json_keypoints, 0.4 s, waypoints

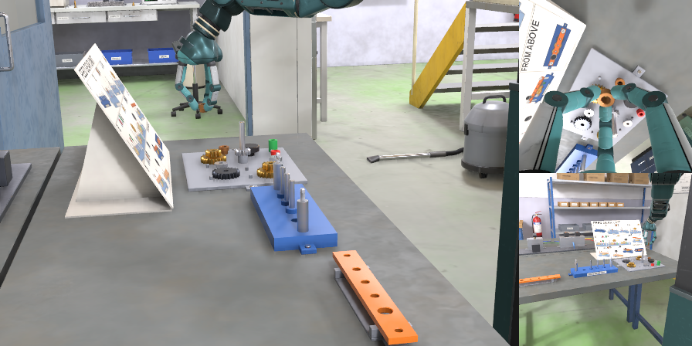R 493 -474 127, 0 0 -100, -97 26 0, 18, tips 0 -16 152, 15 9 152, -16 9 152. Camera 1050 1047 429, -40 -87 -28, -91 42 -2
{"arm": {"points": [493.3, -474.2, 247.4, 511.7, -478.9, 127.4, 474.9, -469.2, 127.4], "thumb": [0.0, -16.4, 152.2], "index": [14.9, 8.6, 151.6], "middle": [-15.9, 9.2, 151.9]}}

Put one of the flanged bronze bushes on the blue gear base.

{"arm": {"points": [462.6, -308.4, 237.4, 513.5, -340.5, 132.9, 491.6, -340.0, 124.7], "thumb": [0.0, -3.7, 146.1], "index": [1.0, 0.2, 143.8], "middle": [-0.1, -0.1, 143.0]}}
